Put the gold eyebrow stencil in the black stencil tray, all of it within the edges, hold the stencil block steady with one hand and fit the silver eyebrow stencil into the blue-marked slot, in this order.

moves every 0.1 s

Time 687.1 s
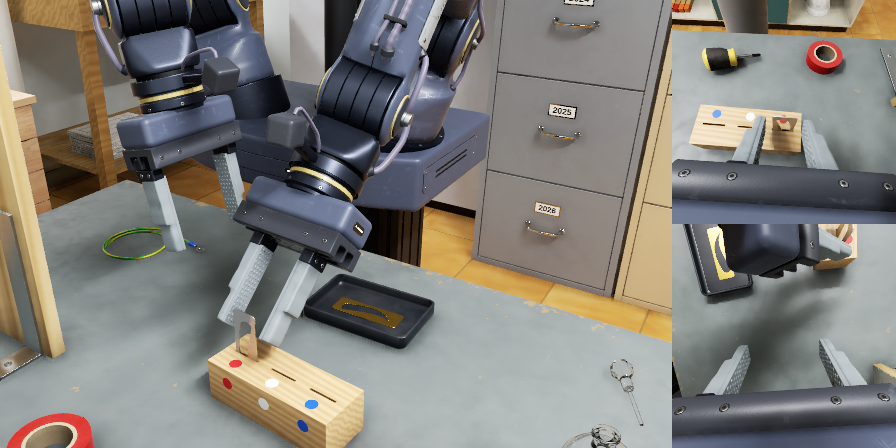C527 R462579401520597484439500421075e416488473 L475586367457570443420500560039e530476425

hold
hold
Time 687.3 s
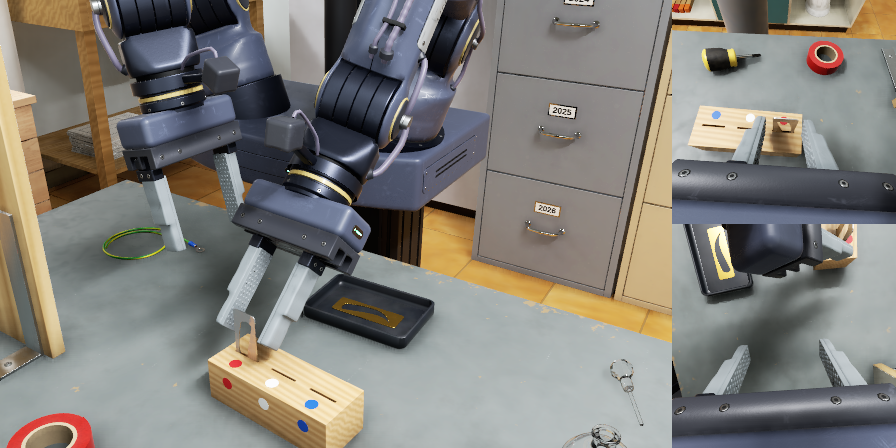C527 R462579401520597484439500421075e416488473 L475586366457570443420500560039e530476425

hold
L500500501500500500461
hold
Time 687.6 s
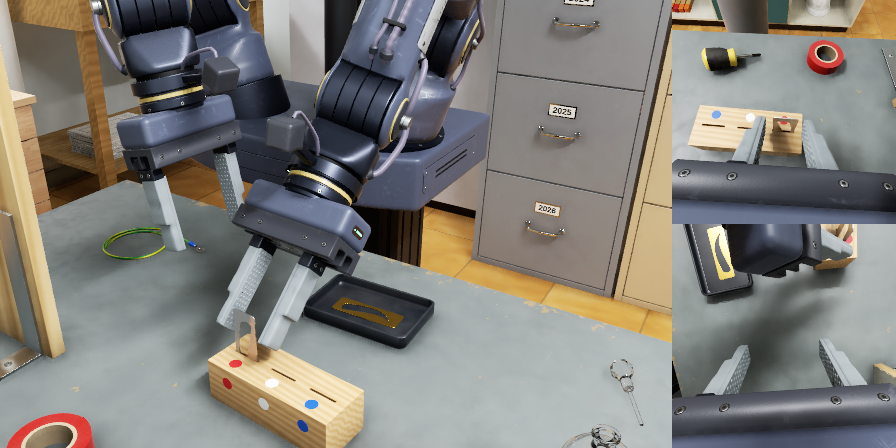C527 R462579401520597484439500421075e416488473 L475586366457570443420500560039e530477425

hold
hold
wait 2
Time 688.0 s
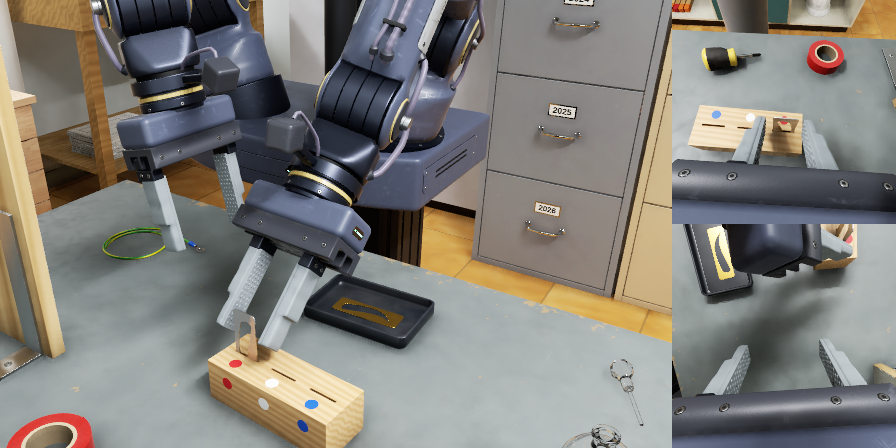C527 R462579401520597484439500421075e416488473 L475586366457570443420500560039e530477424

hold
hold
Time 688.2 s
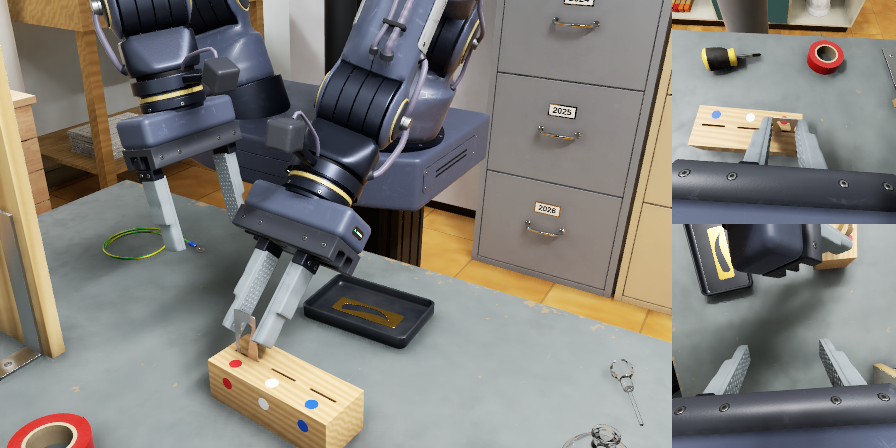C527 R462579401520597484439500421075e416488473 L475586366457570443420500560025e530477424

hold
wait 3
L500493501
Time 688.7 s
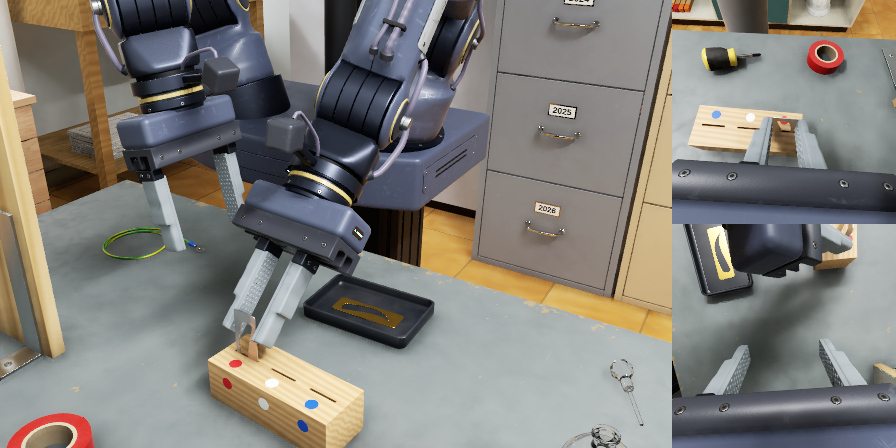C527 R462579401520597484439500421075e416488473 L475586366457570443420500560024e530477424

L500487502
L500481502
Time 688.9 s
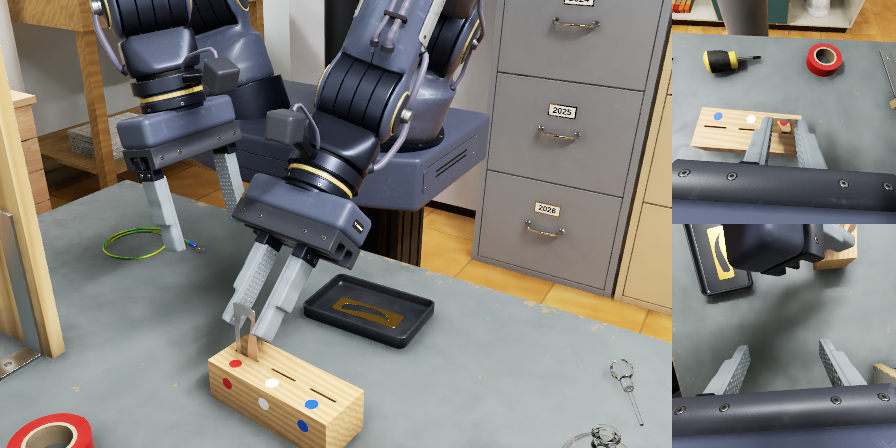C527 R462579401520597484439500421075e416488473 L475584367457570443420500560024e530475426

R500499500 L500478501
R500499498 L500477500
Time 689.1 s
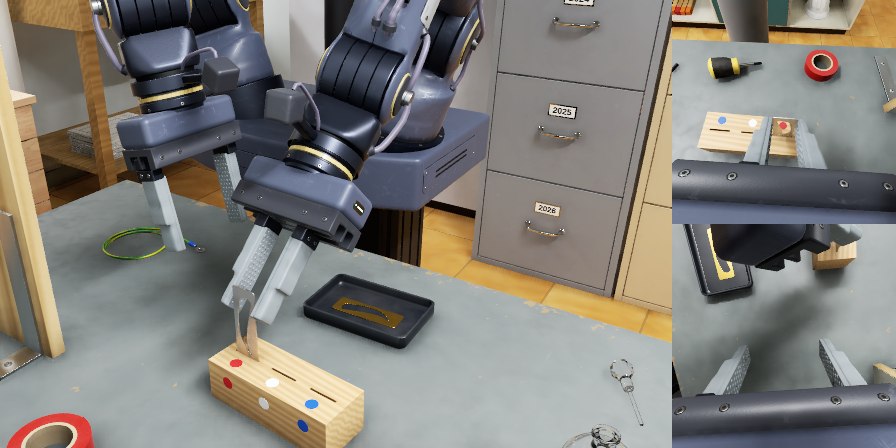C527 R462579401520597484439500421075e416489473 L475579367457570443420500560024e531472430

R502500493 L501481499
R506502477 L509489493
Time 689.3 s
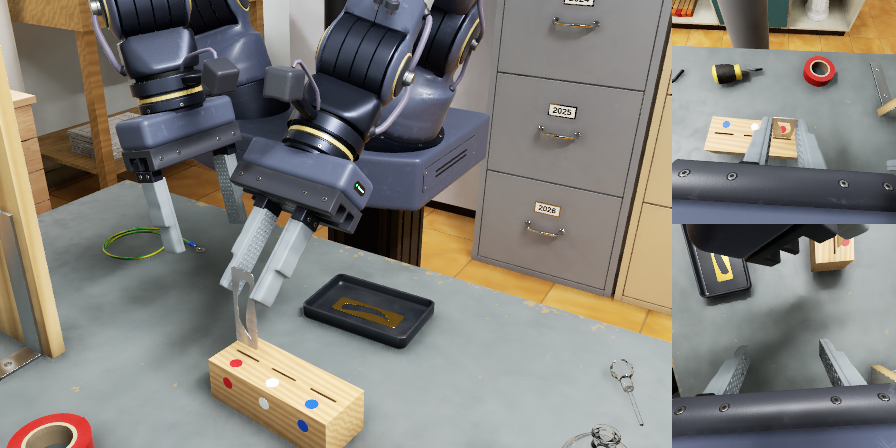C527 R462579400520597484439500421075e417489472 L475575366457570443420500560024e532470433

R511504461 L520497486
R514506453 L527501480
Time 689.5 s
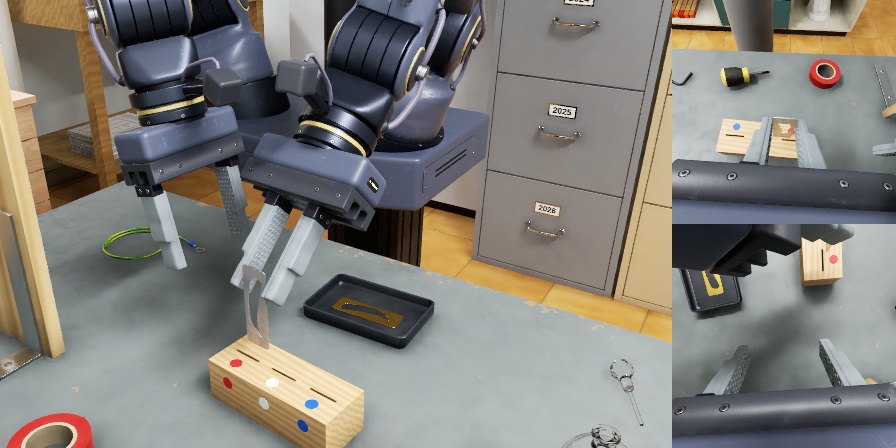C527 R464580391520597484439500421075e421495467 L479575363457571443420500560024e536471432

R514506452 L529501479
R514509456 L526501481
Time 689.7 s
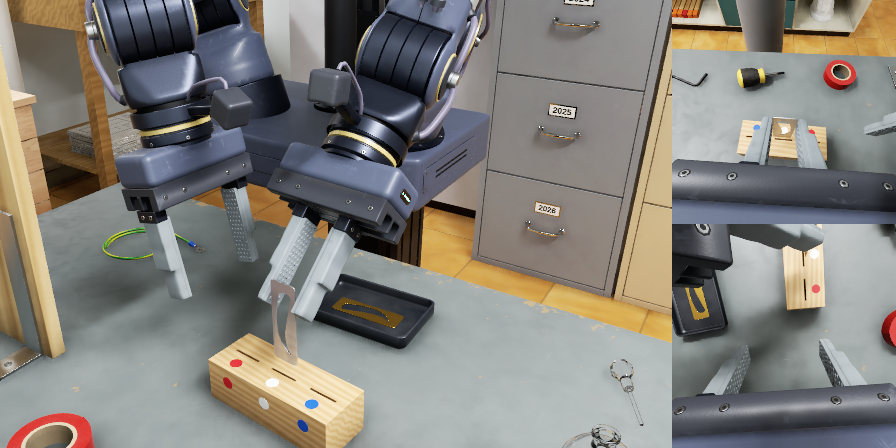C527 R467582381520597485439500420075e427504460 L485575358457571444420500560024e543474431

R513513463 L521501485
R509520475 L512500492
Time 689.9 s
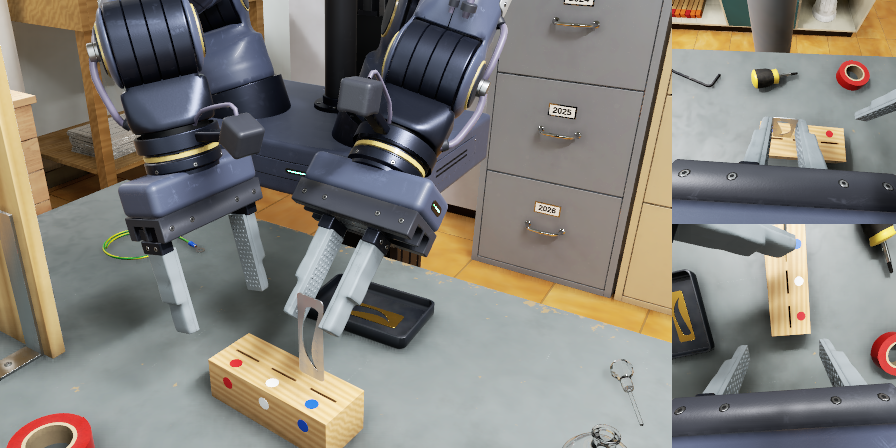C527 R470585372520597485439500420075e435514455 L490576355457570444420500560024e548476430

R507526487 L505499498
R505525495
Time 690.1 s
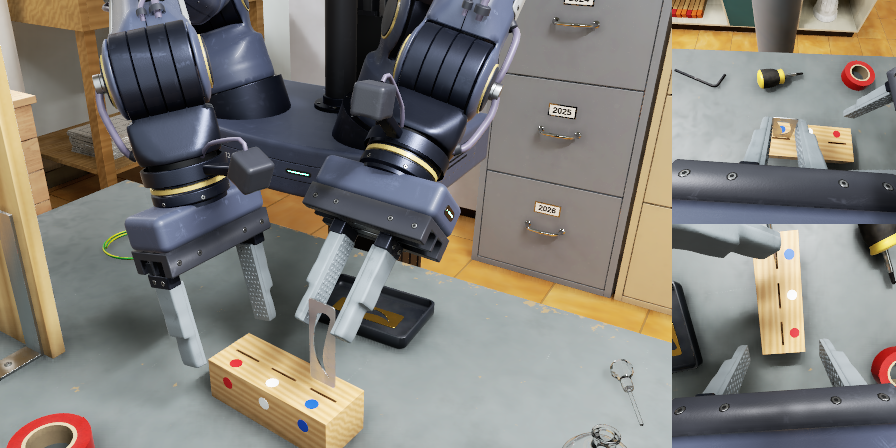C527 R472590369520597485439500420075e439522453 L492576354457571444420500560024e550477429

R504520497
R502511499
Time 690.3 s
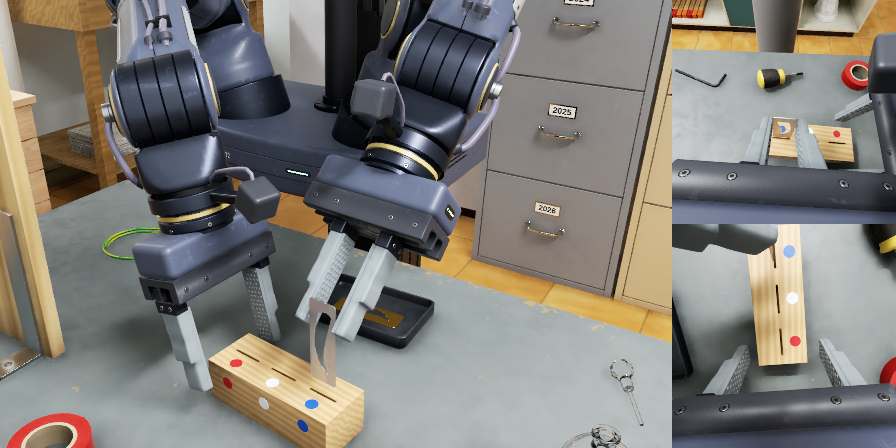C527 R473595368520597484439500420075e441526452 L492576354457570443420500560024e550477430

R501503501
R500499501
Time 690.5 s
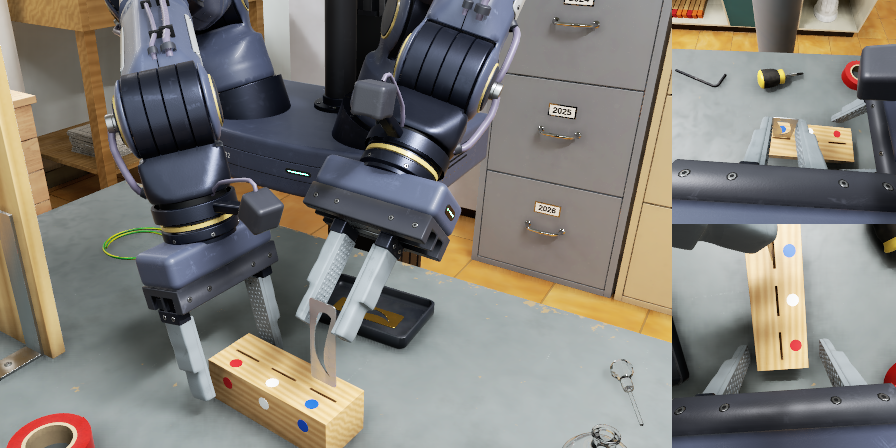C527 R473596368520597484439500421075e441526452 L492576354457570443420500560024e550477430

hold
hold
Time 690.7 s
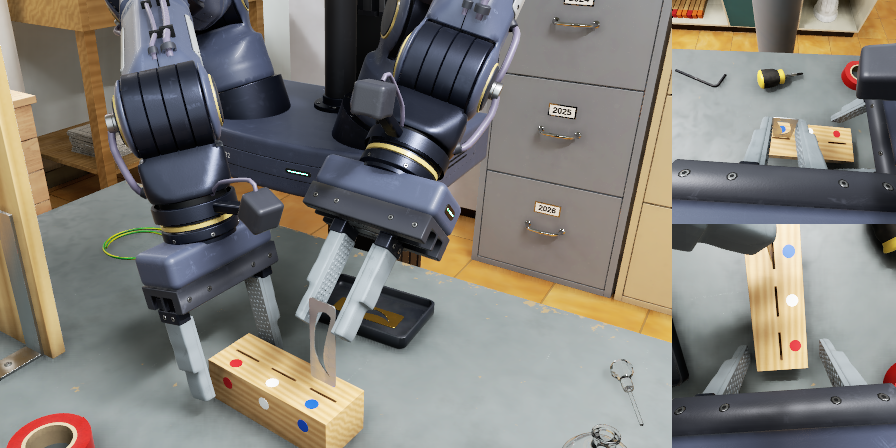C527 R473596368520597484439500421075e441526452 L492576354457570443420500560024e550477430

R500499502500499500460
R500499502500499500460
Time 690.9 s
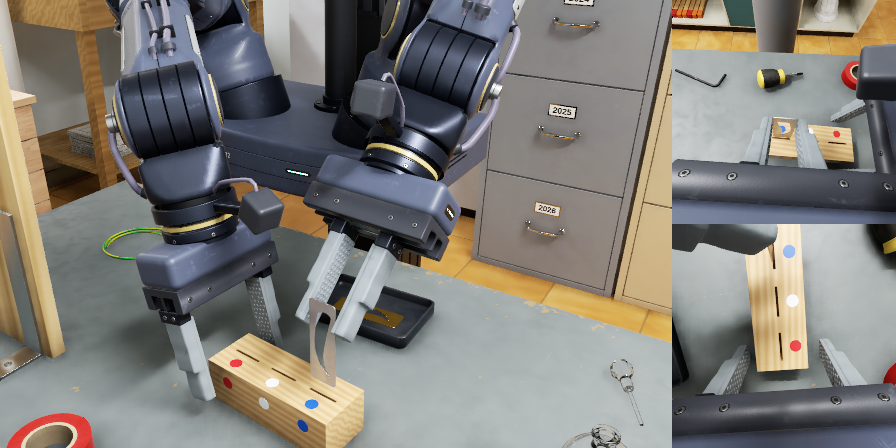C527 R473596368520597484440500420075e441526452 L492576354457570443420500560024e550477430

R500499502500500500460
hold
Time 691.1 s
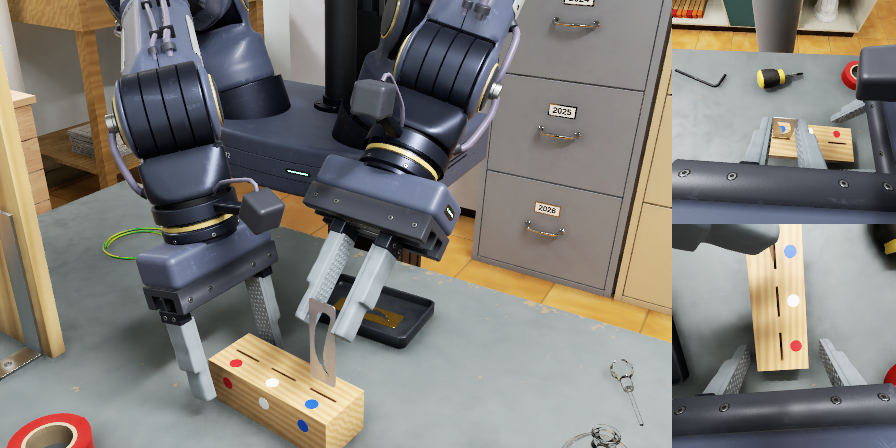C527 R473596368520597485440500420070e442527452 L492576354457570443420500560024e550477430

R499499501500500500460
R499499501500500499460
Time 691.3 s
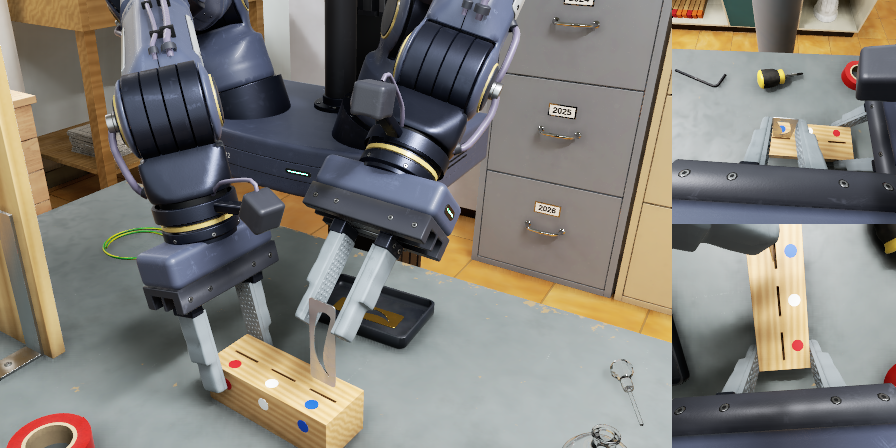C527 R473596368520597485440500420050e442527452 L492576354457570443420500560024e550477429

R500499501500500500490
R500499502500500500490
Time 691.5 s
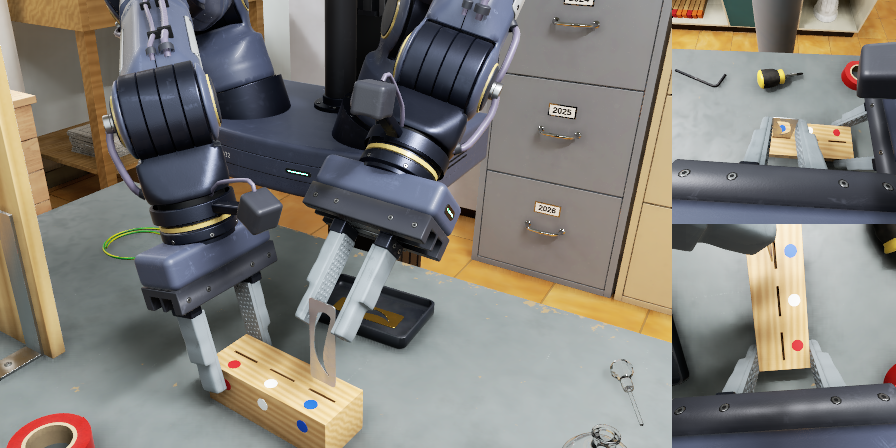C527 R473596368521597485440500420050e442527452 L492576354457570443420500560024e550477429

R500499502500500500490
hold
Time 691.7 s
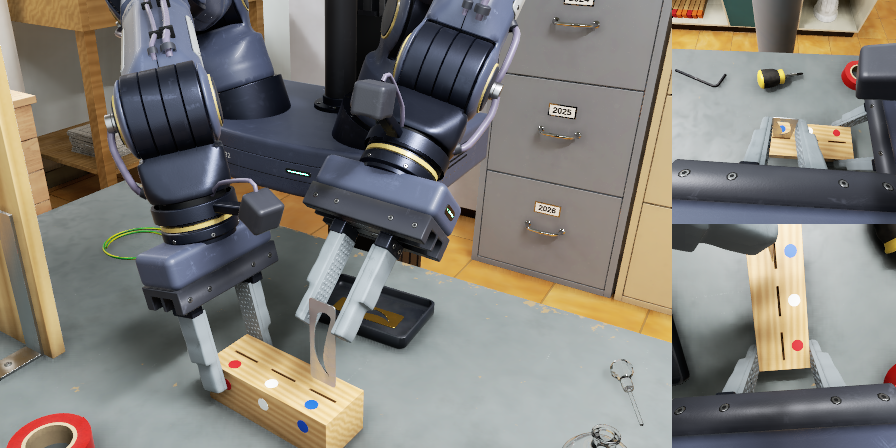C527 R473596368520597485440500420050e442527452 L492576354457570443420500560024e550477429

hold
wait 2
L500503501
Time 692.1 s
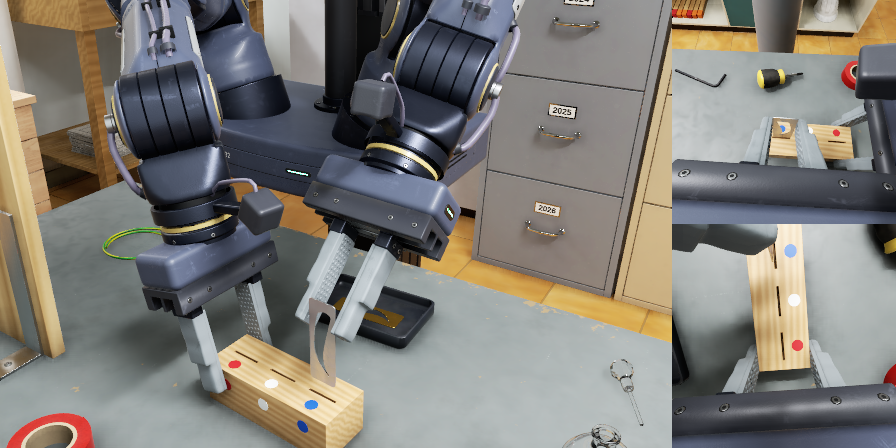C527 R473596368520597485440500420050e442527452 L492576354457570443420500560024e550477430

L499507500
L499507500
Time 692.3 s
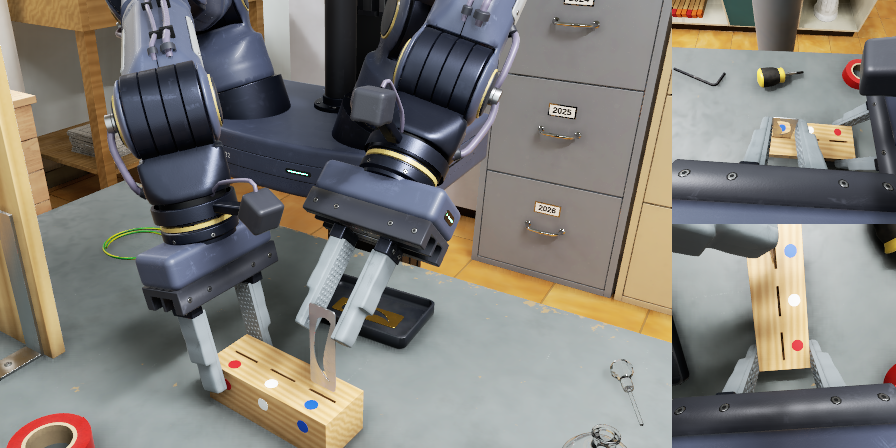C527 R473596368520597485440500420050e442527452 L491577354457570443420500560024e550478428

L499504501
L500501502
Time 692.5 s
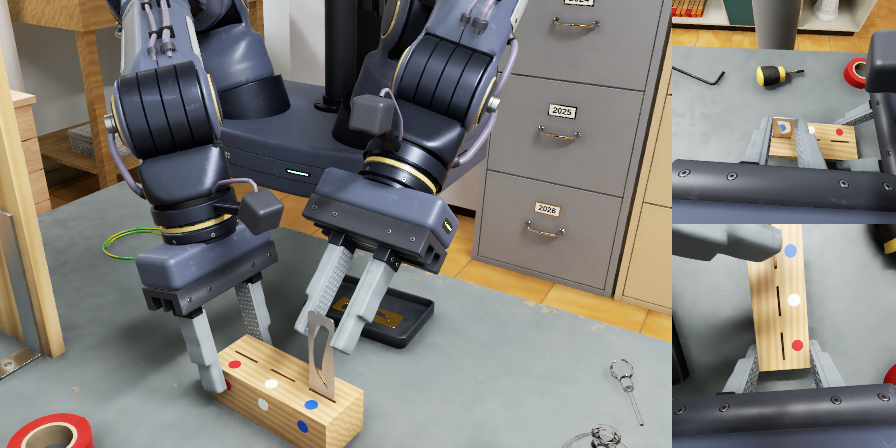C527 R473596368520597485440500420050e442527452 L491579354457570443420500560024e549478427

L501500502
L500500501
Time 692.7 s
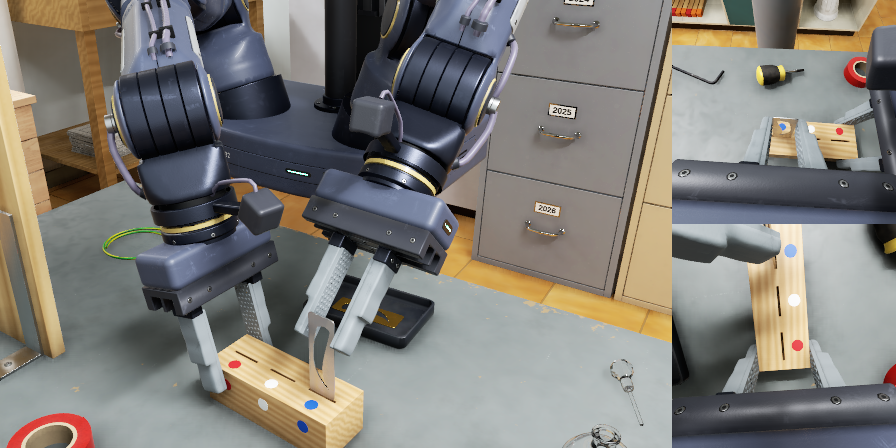C527 R473596368520597485440500420050e442527452 L492579354457570443420500560024e549478427

hold
L500500501
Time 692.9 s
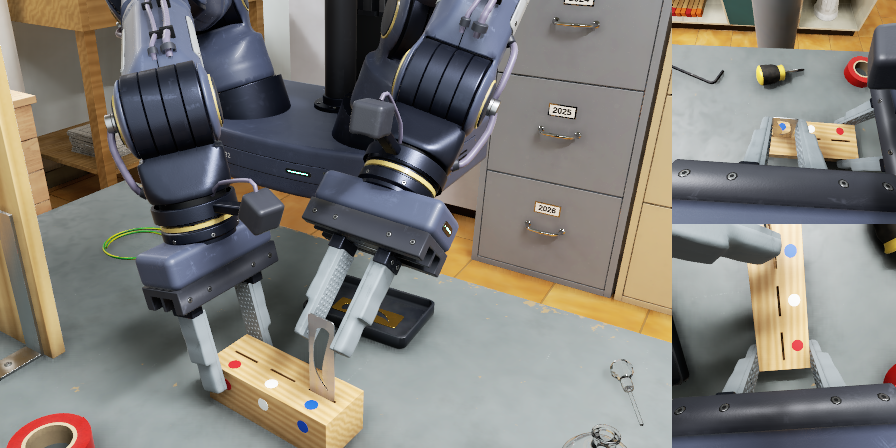C527 R473596368520597485440500420050e442527452 L491579354457570443420500560024e549478427

L501500502
L500501502
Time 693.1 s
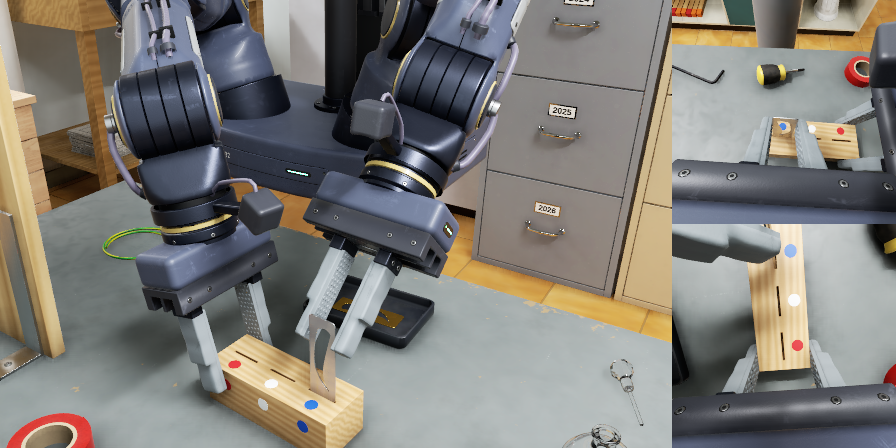C527 R473596368520597485440500420050e442527452 L492579354457570443420500560024e550479427

L499502501
hold
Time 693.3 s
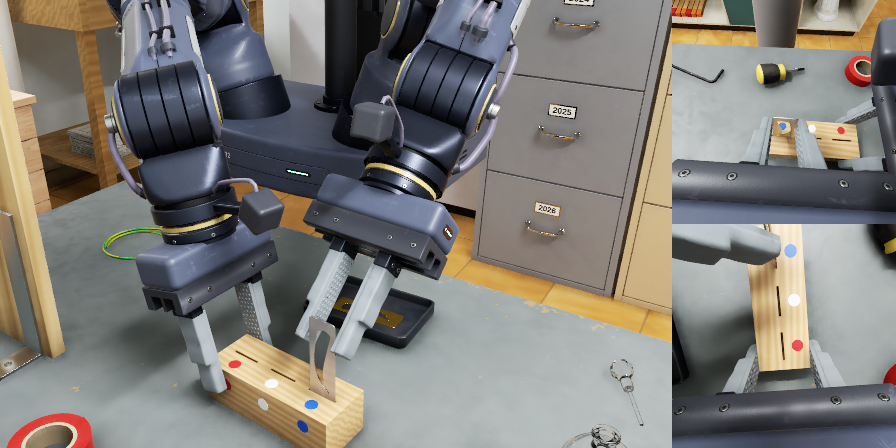C527 R473596368520597485440500420050e442527452 L491580354457570443420500560024e549479427

hold
hold
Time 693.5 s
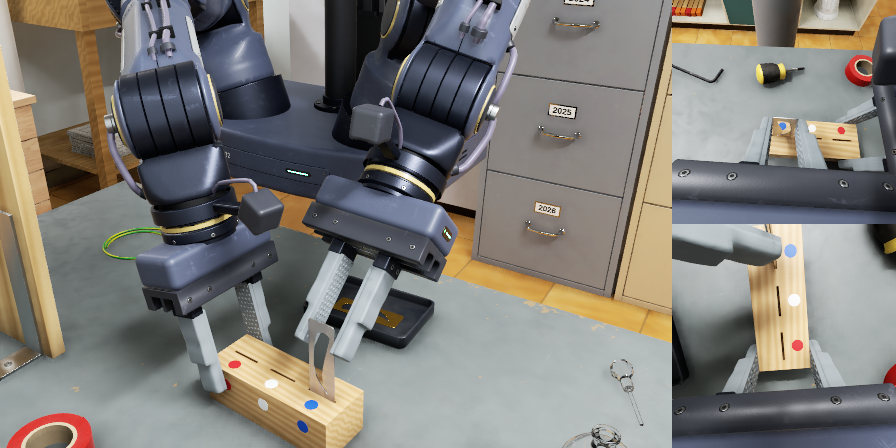C527 R473596368520597485440500420050e442527452 L491580354457570443420500560024e549479427

L500502501
L500506501
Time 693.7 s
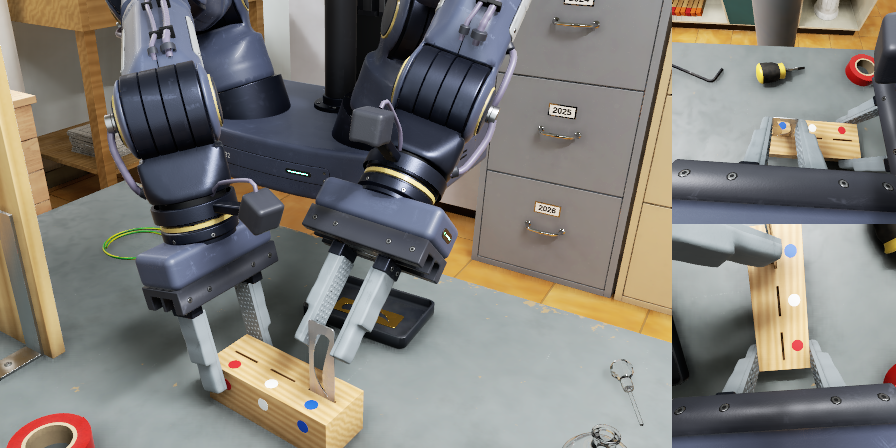C527 R473596368520597485440500420050e442527452 L491581354457570443420500560024e549479426

L500510501
L500512501
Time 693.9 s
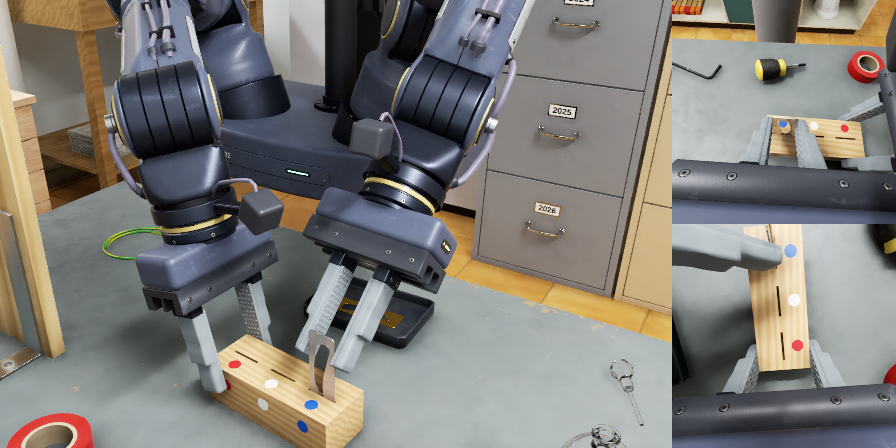C527 R473596368520597485440500420050e442527452 L491584354457570444420500560024e549481425

L500511501
L500508502
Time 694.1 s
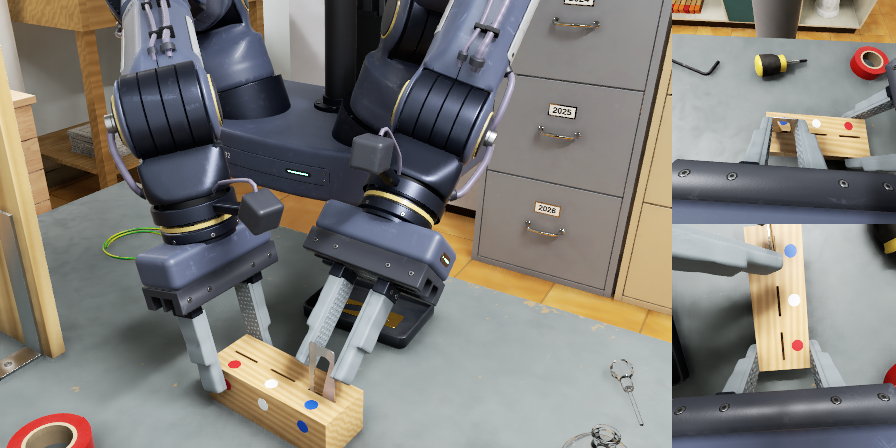C527 R473596368520597485440500420050e442527452 L491586354457570443420500560024e549482423

L500503501
hold
hold
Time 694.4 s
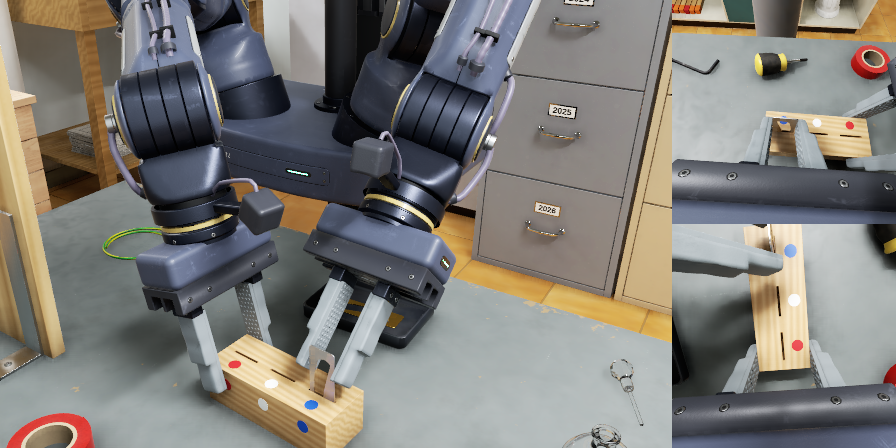C527 R473596368520597485440500420050e442527452 L491586354457570443420500560024e549483423

R500499502500500499526 L500501502500500500518
hold
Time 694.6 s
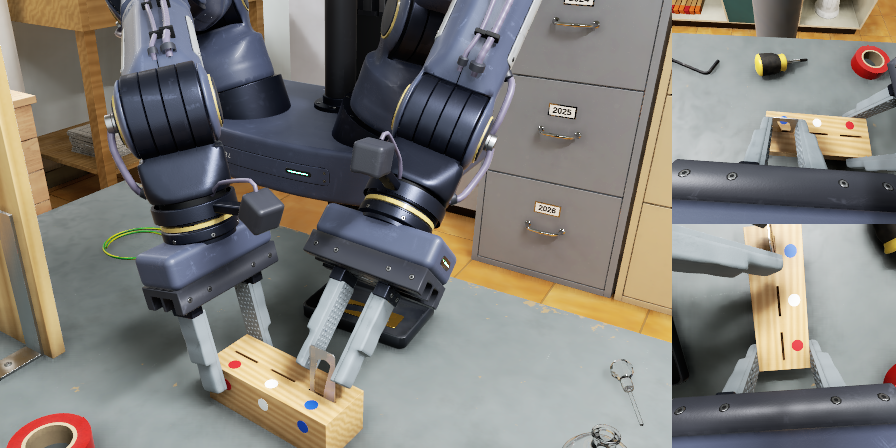C527 R473596368521597485440500420050e442527452 L492586354457570443420500560024e549483422

hold
hold
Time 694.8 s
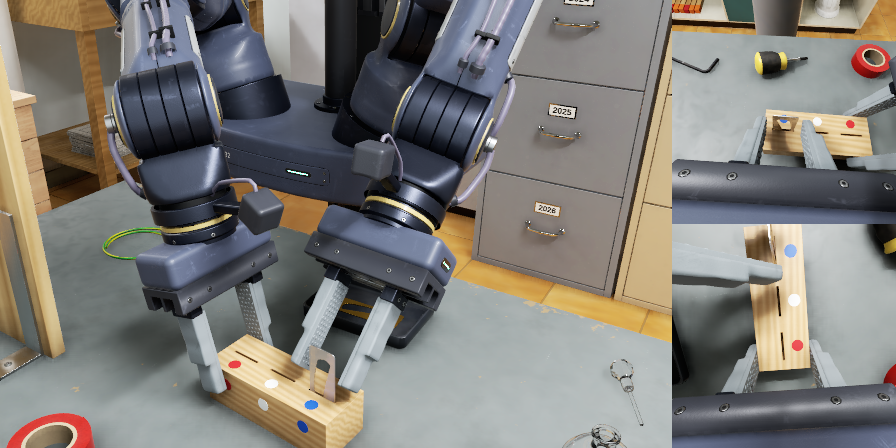C527 R473596368521597485440500420058e442527452 L492587354457570443420500560042e549483422

hold
L499498501
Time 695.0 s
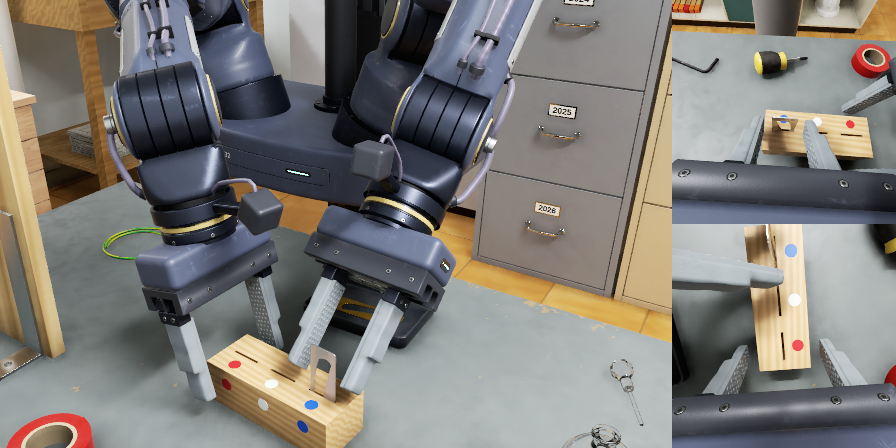C527 R473596368521597485440501420076e441527452 L492587354457570443420500560042e549483422

hold
hold
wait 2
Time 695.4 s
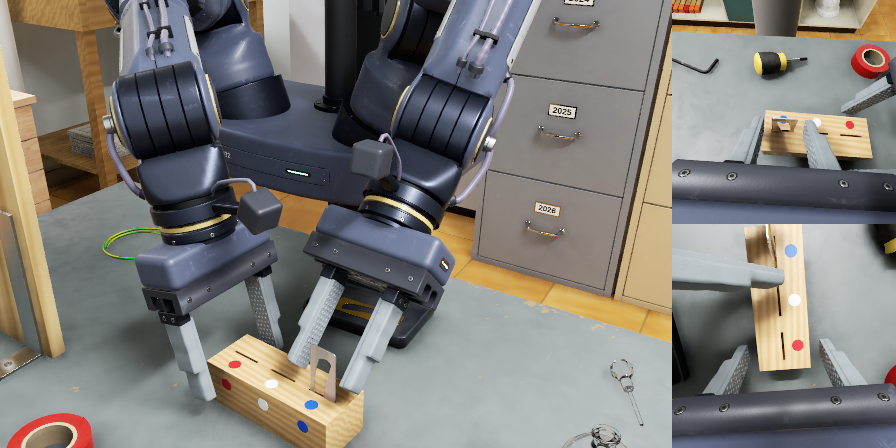C527 R473596368521597485440501420076e441527452 L491587354457570443420500560042e549483422

R498492502500500500510 L503492505500500500523
R497482503 L507485510
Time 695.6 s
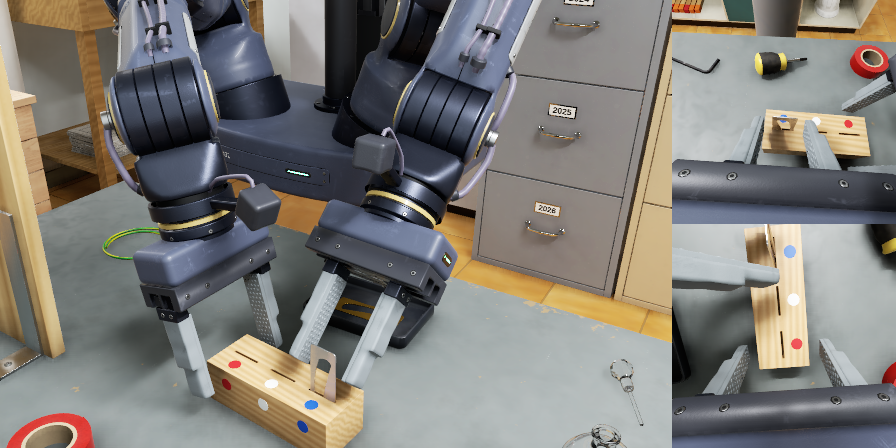C527 R473594368521597485440501420076e441526452 L492585355457570443420500560042e549482423

R495469506 L511475516
R493460508 L514467520
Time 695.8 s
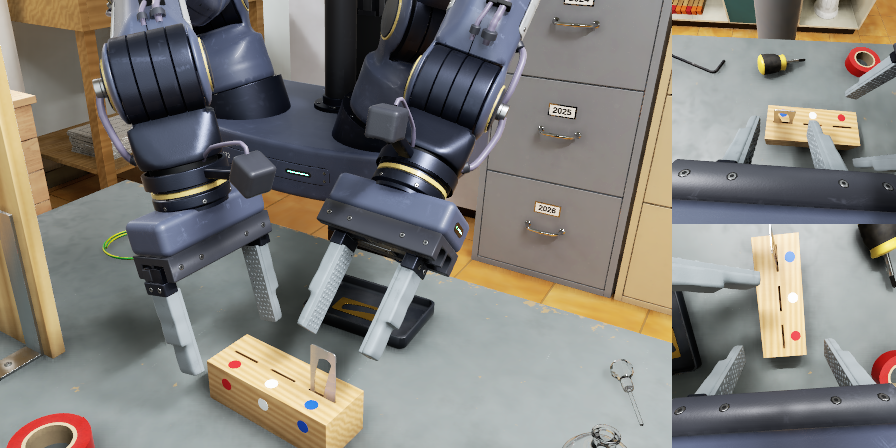C527 R472587369521597485440501420086e440522453 L495579358457570443420500560058e552478428

R492456508 L516464523
R492457507 L516466522
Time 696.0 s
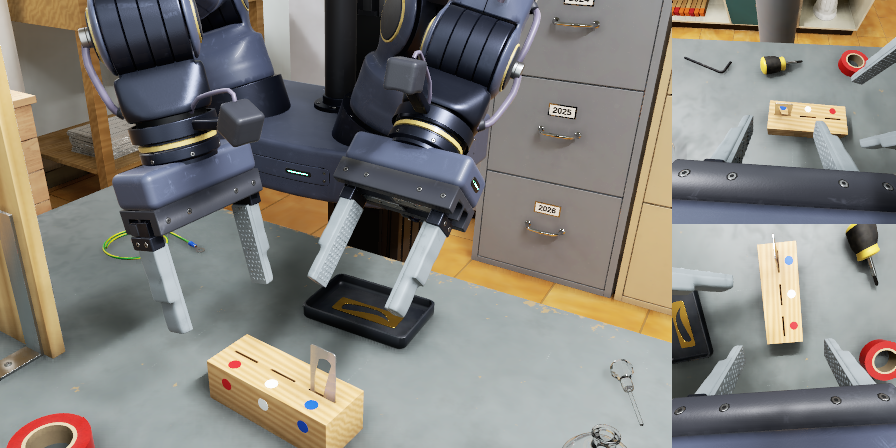C527 R470578370521597485440500420086e438516455 L499572363457570443420500560065e556474437

R494465506 L511475516
R496477504 L506485510
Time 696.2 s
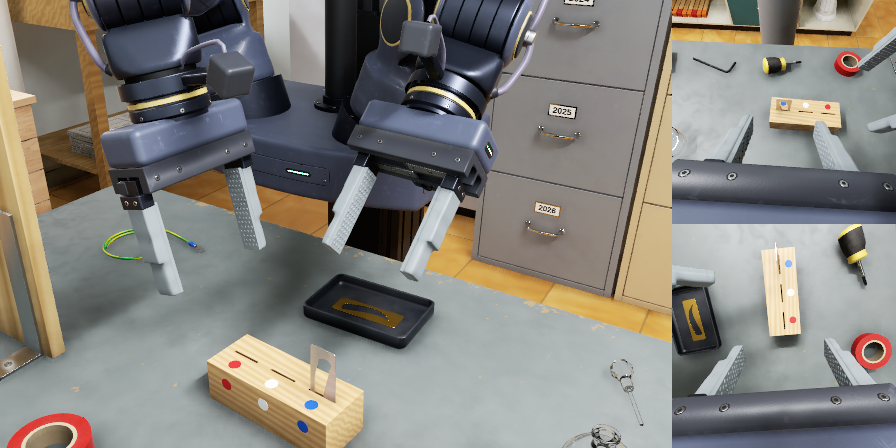C527 R469571371521597485440501420086e437511456 L501567366457570443420500560065e559471444

R498489502
L500497502
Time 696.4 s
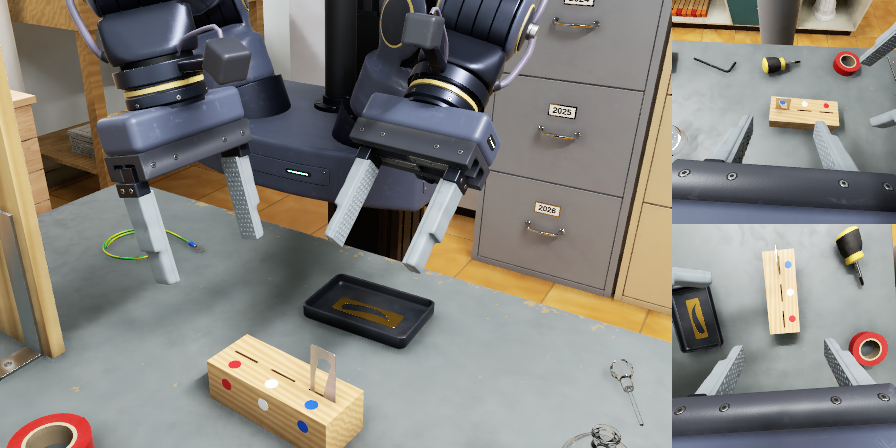C527 R469569371521597485440501420086e437511456 L501566367457570444420500560065e560471446

hold
L500499501499500499500
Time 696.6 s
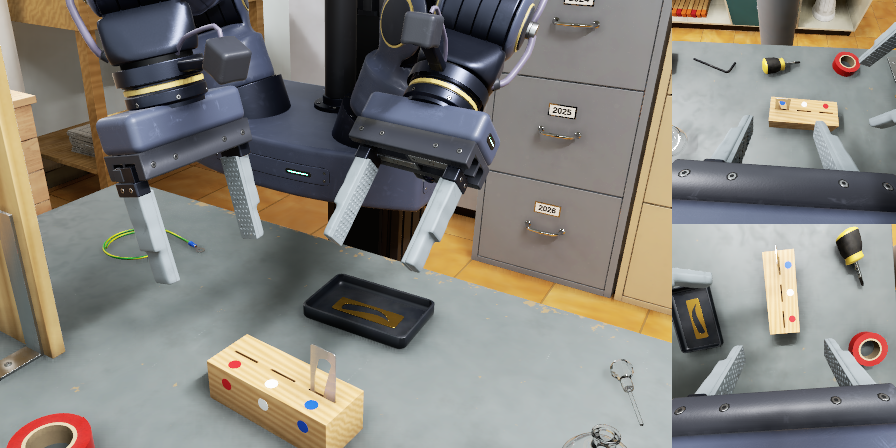C527 R469569371521597485440501420086e437511456 L501566367457570443420500560065e560470446

hold
L500499501500500500500
